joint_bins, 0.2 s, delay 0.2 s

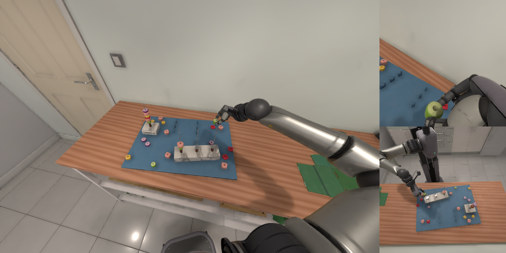R joints 145 80 41 116 82 48 -111, 511 -236 241, 16 47 -87, 95 -33 0, 10, tips 13 23 104, 13 54 105, 6 37 53, -8 35 47. Torso joints 821. Base. Camera 129 -21 635, 68 -16 -72, -23 -97 0

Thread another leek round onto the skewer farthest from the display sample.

129 129 128 130 128 130 128 0 128 124 129 128 132 129 128 128 128 128 129 127 128 128 128 128
